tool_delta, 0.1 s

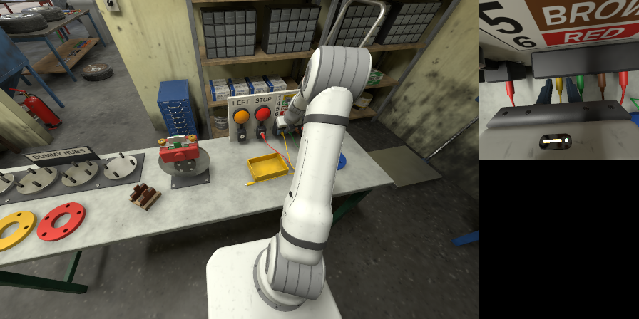R 219 586 699, -8 92 37, 98 0 20, 27. Base. Head -10 49. Camera 654, 0 75 66, 100 0 0

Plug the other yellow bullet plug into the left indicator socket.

R499500494500500500500 B500500500
